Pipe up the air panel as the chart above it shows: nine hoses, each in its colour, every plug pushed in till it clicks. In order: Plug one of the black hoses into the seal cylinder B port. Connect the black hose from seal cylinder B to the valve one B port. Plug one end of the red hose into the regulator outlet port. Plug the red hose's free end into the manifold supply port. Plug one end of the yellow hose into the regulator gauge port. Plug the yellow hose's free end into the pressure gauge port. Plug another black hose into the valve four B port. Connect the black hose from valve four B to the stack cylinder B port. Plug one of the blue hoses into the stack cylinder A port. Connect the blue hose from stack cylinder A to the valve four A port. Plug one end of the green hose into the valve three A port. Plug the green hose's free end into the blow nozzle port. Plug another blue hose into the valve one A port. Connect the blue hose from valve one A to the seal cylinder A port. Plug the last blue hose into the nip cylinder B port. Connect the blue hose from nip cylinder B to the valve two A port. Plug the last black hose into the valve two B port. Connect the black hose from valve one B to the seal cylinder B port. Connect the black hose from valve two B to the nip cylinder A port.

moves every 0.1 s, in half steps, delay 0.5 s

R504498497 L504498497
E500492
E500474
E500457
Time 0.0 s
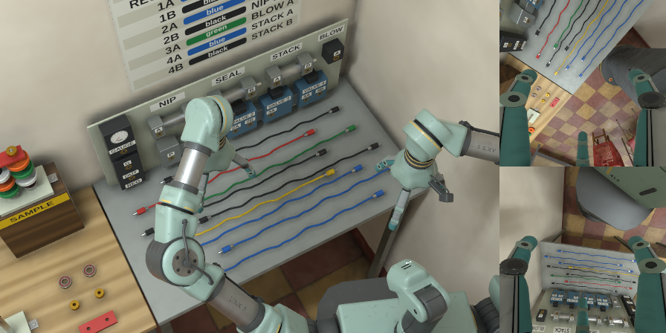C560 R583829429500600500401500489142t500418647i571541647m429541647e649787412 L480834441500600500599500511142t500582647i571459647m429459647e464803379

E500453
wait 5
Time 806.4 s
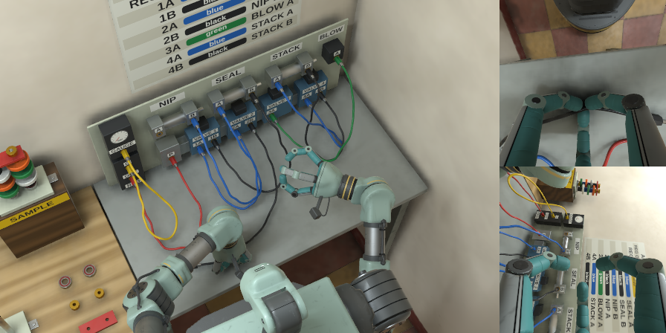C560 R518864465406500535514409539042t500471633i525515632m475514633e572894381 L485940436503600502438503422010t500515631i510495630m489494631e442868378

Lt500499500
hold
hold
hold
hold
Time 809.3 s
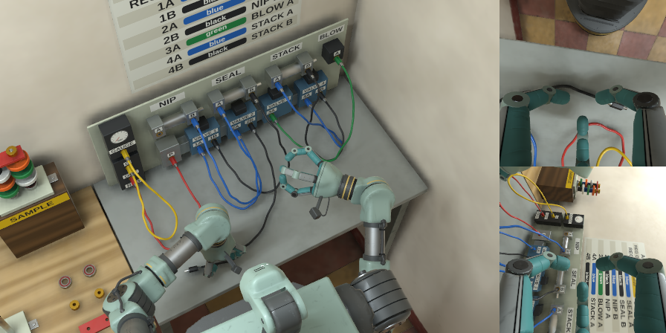C560 R518864465406500535514409539042t500471633i525515632m475514633e572894381 L477929432502600503462504407042t500529632i525486632m475485633e432866376

L449502496502448501500
L452500495500452500500
L460500497502460501500
L469500497500470500500
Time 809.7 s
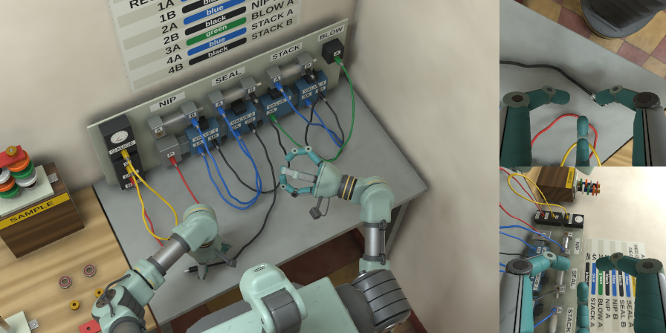C560 R518864465406500535514409539042t500471633i525515632m475514633e572894381 L469928432500600504491504401042t500529632i525486632m475485633e426866374

L481500498502482501500
L490498498
hold
hold
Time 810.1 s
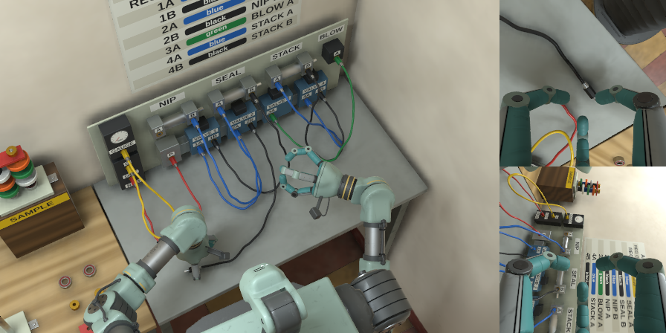C560 R518864465406500535514409539042t500471633i525515632m475514633e572894381 L461928432499600504519505402042t500529632i525486632m475485633e422866371

L499498497500500500500
hold
Rt500506500i496498500m505498500 L500502496
L500510496500502500500
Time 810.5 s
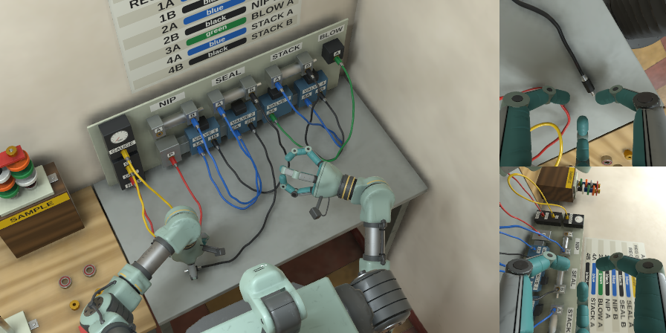C560 R518864465406500535514409539042t500471633i525515632m475514633e572894381 L457929432498600505529505404042t500529632i525486632m475485633e421866370

Ri496498500m505498500 L501526494499504502500
Rt500500499i499499499m502499499 L502540492499508502500
Rt500502498i495497498m505497497 L502546492499508502500
Rt500499499i498499499m502498499 L501542494500506500500
Rt500503498i494496497m506496497 L500534496
Rt500498501i501500501m498501501 L500522496
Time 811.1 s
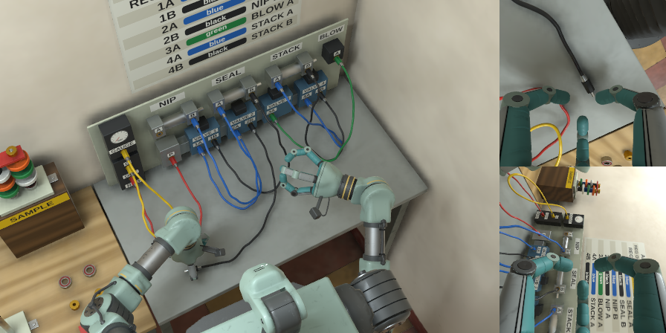C560 R518864465406500535514409539034t500476633i522513632m479513633e572894381 L457930432498600505529505404042t500529632i525486632m475485633e421866370

Rt500500502 L499512497t500491500i493504500m507504500
Rm496502502 L500506496t500488500i490506500m510506500
L501502494t500489500i490506500m510506500
L502500492t500491500i490506500m511506500
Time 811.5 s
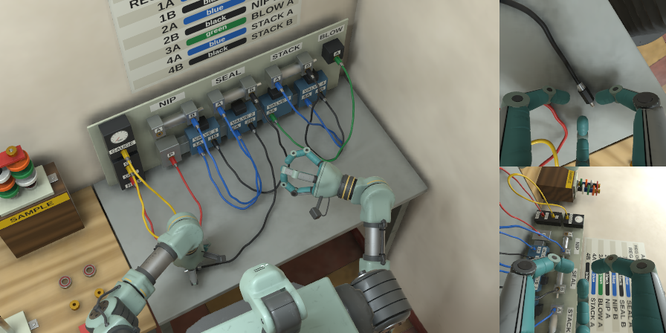C560 R518864465406500535514409539028t500477631i519511631m482510631e572894381 L458937431497600504525505403042t500529632i525486632m475485633e423869368

L501500489t500503500i499500499m502501499
Rt500500499 L501500489t500502498i496503496m503502497
L501502489t500498495i492506492m505504493
L502500492t500494495i490507492m509506492
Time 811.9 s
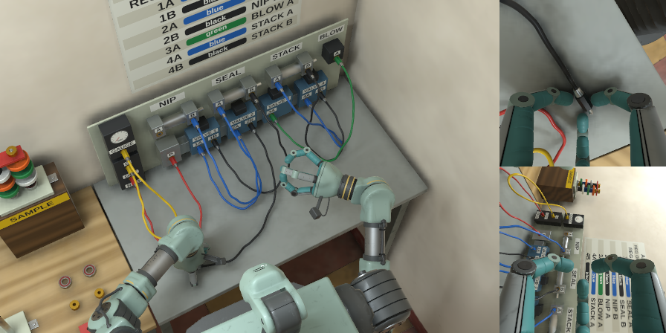C560 R518864465406500535514409539029t500477633i520511632m481511632e572894381 L458940431497600504525505403026t500520633i519489633m481489633e424870368

L501498494i493505495m507504494
L501498494t500493498i496505499m505504498
Lt500495499i499503501m502503500
Li499504500
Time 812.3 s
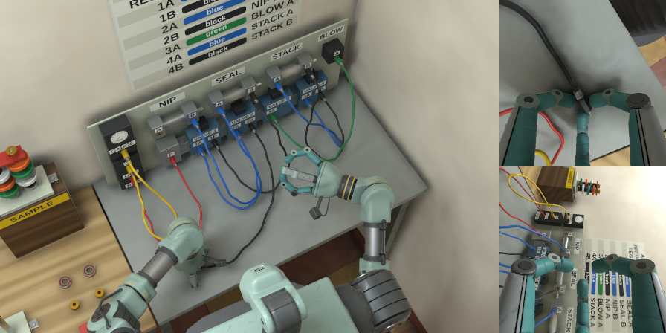C560 R518864465406500535514409539030t500477633i520511632m480511632e572894381 L458940430497600504525505403018t500519631i515491632m487492631e424870367

L499498497t500494497i497505498m503505497
Li496506497m505506496
L501494498t500493496i495507496m506507495
L502486496t500492496
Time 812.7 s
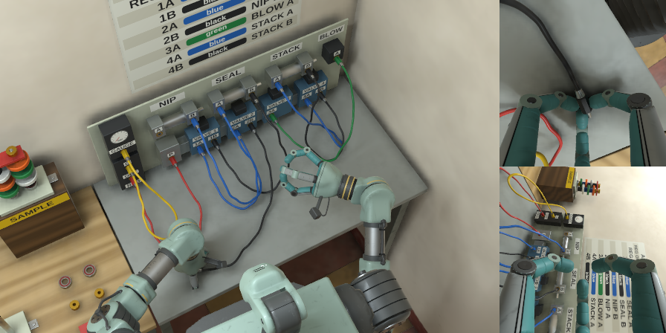C560 R518864465406500535514409539030t500477632i520511632m480511632e572894381 L458940429497600504525505403013t500518631i511492630m490493629e424871367

L506470496500502500500t500493496i497506497m504506496
L510450498500504500500t500494497i499505499m502505498
L516430503500508500500
L521410507500514500500
